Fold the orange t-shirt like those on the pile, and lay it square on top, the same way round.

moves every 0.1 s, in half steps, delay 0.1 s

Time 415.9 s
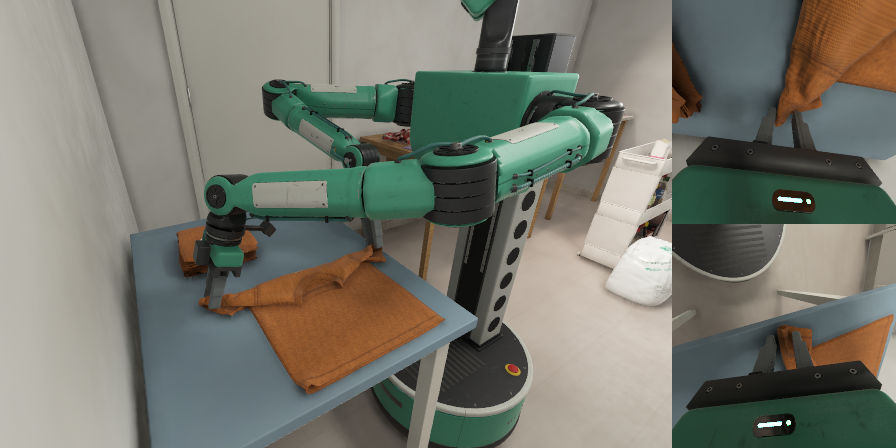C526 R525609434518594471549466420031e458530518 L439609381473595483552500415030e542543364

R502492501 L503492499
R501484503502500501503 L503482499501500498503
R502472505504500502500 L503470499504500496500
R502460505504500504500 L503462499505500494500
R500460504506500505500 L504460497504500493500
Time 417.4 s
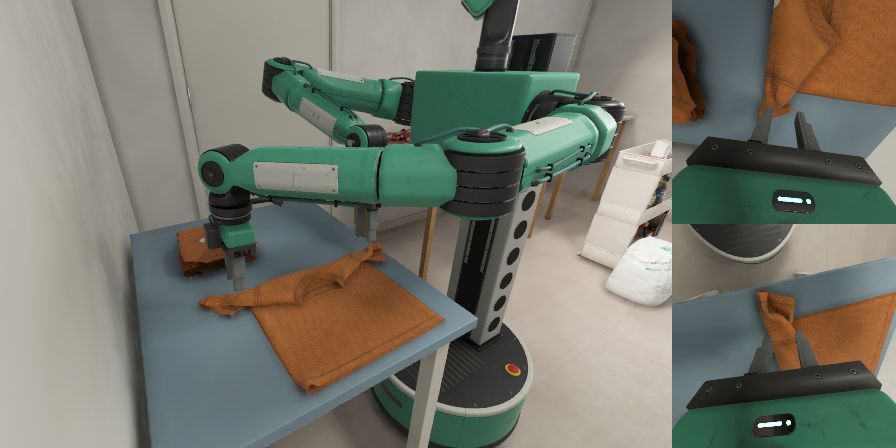C526 R517597422501599486552488415034e463515501 L454597380494600497552500415033e547537357

R471496447506502514500e522488448 L560494506507500486500
R473496455505502512500 L554496505506500487500
R478496464504500511500 L545496505506500487500
R487496478503500508500 L528496503
hold
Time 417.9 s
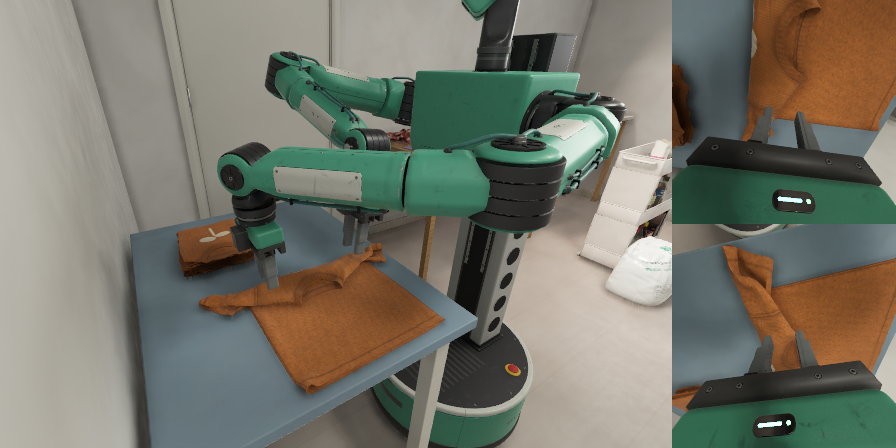C526 R509596408489599492552499415034e469513489 L468596381506600504552500414033e554537350

R500498500
L501498503
hold
hold
hold
R501498503
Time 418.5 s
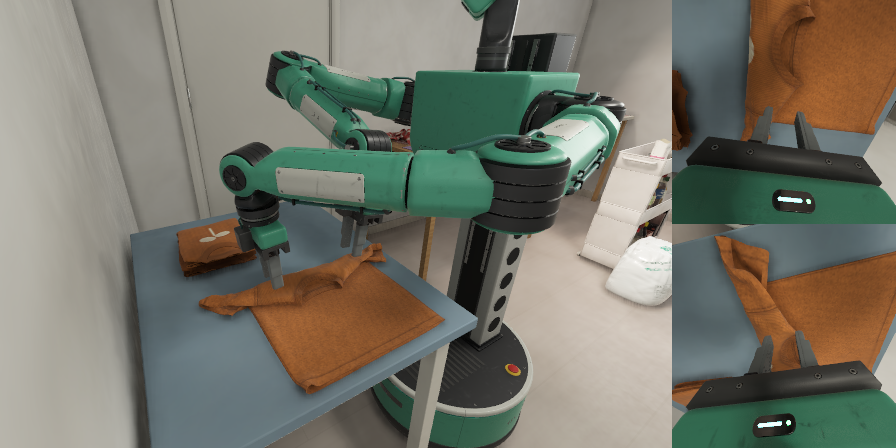C526 R508596407487599493552501415034e469512487 L470596382507600504552500414033e554537349

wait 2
R499506502501496498500 L503506504500502500500
R500516500501492498500 L504514504502506501500
R498522499504490497500 L506520505502510501500
R498524499504488497500 L507522504501512503500
R498528499504488497500 L509526504499512502500
